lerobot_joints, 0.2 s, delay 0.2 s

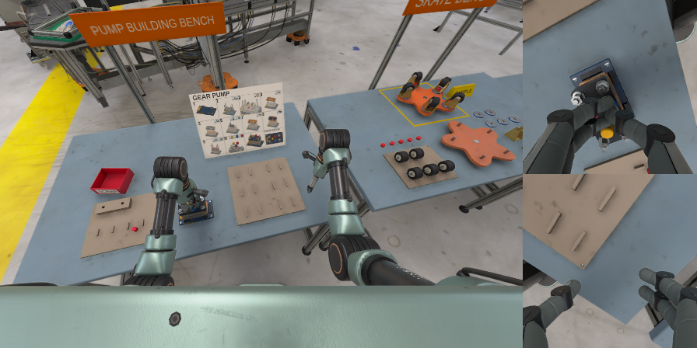R joints 21 -4 87 -3 -107 36, 520 -215 122, 1 1 -100, 81 -59 0, 69, tips 0 -44 146, 12 43 147, -12 43 146. L joints 5 3 103 2 -109 -14, 434 256 97, -1 2 -100, -97 24 2, 0, tips 0 2 143, 12 -3 145, -12 -4 145. Torso joints 886. Base. Head 0 56. Camera 118 -2 778, 56 0 -83, 0 -100 0
{"right_j1.pos": 20.8, "right_j2.pos": -3.6, "right_j3.pos": 86.8, "right_j4.pos": -3.3, "right_j5.pos": -107.3, "right_j6.pos": 36.1, "right_grip.pos": 55, "right_thumb_x.pos": 0.0, "right_thumb_y.pos": -43.8, "right_thumb_z.pos": 145.8, "right_index_x.pos": 11.5, "right_index_y.pos": 42.5, "right_index_z.pos": 146.5, "right_middle_x.pos": -11.5, "right_middle_y.pos": 42.5, "right_middle_z.pos": 146.4, "left_j1.pos": 5.3, "left_j2.pos": 3.1, "left_j3.pos": 102.6, "left_j4.pos": 2.2, "left_j5.pos": -108.8, "left_j6.pos": -13.8, "left_grip.pos": 0, "left_thumb_x.pos": 0.0, "left_thumb_y.pos": 2.3, "left_thumb_z.pos": 143.2, "left_index_x.pos": 11.5, "left_index_y.pos": -3.3, "left_index_z.pos": 145.2, "left_middle_x.pos": -11.5, "left_middle_y.pos": -4.1, "left_middle_z.pos": 144.8, "t1.pos": 885.9, "forward.pos": 0.0, "left.pos": 0.0, "turn_left.pos": 0.0, "pan.pos": -0.1, "tilt.pos": 56.2}

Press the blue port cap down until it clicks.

{"right_j1.pos": 20.4, "right_j2.pos": -3.7, "right_j3.pos": 87.8, "right_j4.pos": -3.4, "right_j5.pos": -107.8, "right_j6.pos": 36.1, "right_grip.pos": 55, "right_thumb_x.pos": 0.0, "right_thumb_y.pos": -43.8, "right_thumb_z.pos": 145.9, "right_index_x.pos": 11.5, "right_index_y.pos": 42.9, "right_index_z.pos": 146.5, "right_middle_x.pos": -11.5, "right_middle_y.pos": 42.9, "right_middle_z.pos": 146.4, "left_j1.pos": 3.2, "left_j2.pos": 11.3, "left_j3.pos": 108.5, "left_j4.pos": 11.7, "left_j5.pos": -111.3, "left_j6.pos": -5.1, "left_grip.pos": 16, "left_thumb_x.pos": 0.0, "left_thumb_y.pos": 20.0, "left_thumb_z.pos": 145.5, "left_index_x.pos": 11.5, "left_index_y.pos": -19.1, "left_index_z.pos": 146.5, "left_middle_x.pos": -11.5, "left_middle_y.pos": -19.1, "left_middle_z.pos": 146.7, "t1.pos": 885.2, "forward.pos": 0.1, "left.pos": -0.1, "turn_left.pos": 0.0, "pan.pos": 0.1, "tilt.pos": 56.2}
